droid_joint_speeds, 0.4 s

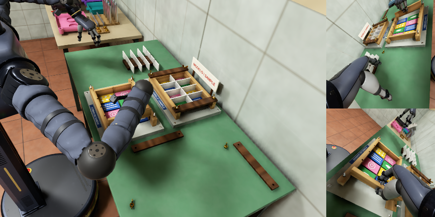R joints 56 78 -60 119 106 -66 -45, 401 -273 95, -2 -7 -100, 19 98 -7, 7, tips 15 32 124, 24 55 125, 6 55 124, -10 43 56, -22 42 51. L joints 119 77 -117 117 109 -53 -21, 460 270 173, 1 0 -100, -57 82 -1, 96, tips 15 9 124, 24 -102 125, 6 -102 125, -10 -41 66, -21 -39 60. Torso joints 656. Base. Camera 46 -884 801, 48 55 -68, 80 -59 9

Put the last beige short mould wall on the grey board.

[-0.02, 0.00, -0.01, -0.01, -0.01, 0.02, -0.01, 1.00, 0.000, 0.000, 0.000, 0.000, 0.000, 0.000, 0.000, 0.000, 0.000, 0.000, 0.000, 0.000, 0.000, 0.000, 0.000, 0.00, 0.00, 0.00, 0.00, 0.00, 0.00, 0.00, 0.00, 0.000, 0.000, 0.000, 0.000, 0.000, 0.000, 0.000, 0.000, 0.000, 0.000, 0.000, 0.000, 0.000, 0.000, 0.000, 0.000, 0.000, 0.000, 0.000]
